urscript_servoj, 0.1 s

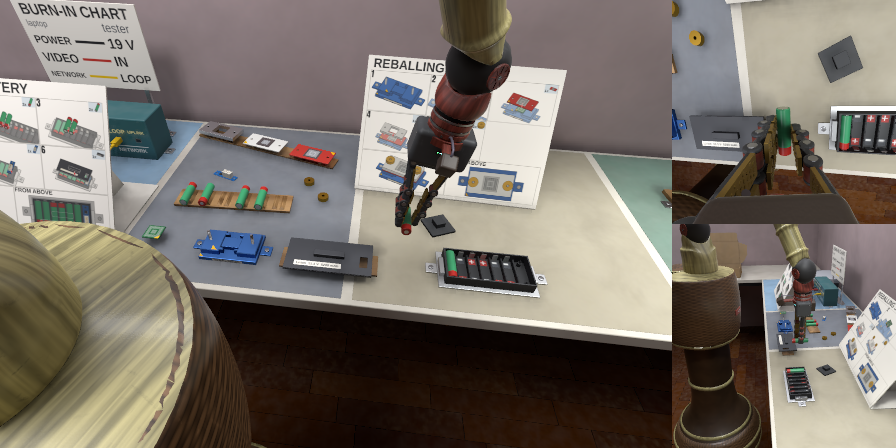R joints 27 33 35 82 12 38 -54, 549 -222 110, -5 17 -98, 29 -94 -18, 17. Torso joints 356. Base. Camera 19 -302 569, 67 28 -69, 41 -91 2
servoj([0.4700, 0.5744, 0.6084, 1.4252, 0.2143, 0.6606, -0.9499])
rq_move(222)
set_torso([0.356])
set_base([0.000, 0.000, 0.0000])

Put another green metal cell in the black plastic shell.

servoj([0.5509, 0.6481, 0.5668, 1.3353, 0.1910, 0.7412, -1.0027])
rq_move(254)
set_base([0.000, 0.000, -0.0001])
